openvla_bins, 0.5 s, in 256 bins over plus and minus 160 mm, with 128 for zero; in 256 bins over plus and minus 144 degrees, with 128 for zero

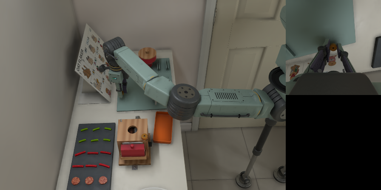R -97 -15 1298, 5 69 72, -27 71 -65, 20. Camera 1728, -5 -69 -73

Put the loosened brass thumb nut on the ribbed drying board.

129 137 139 128 130 130 1
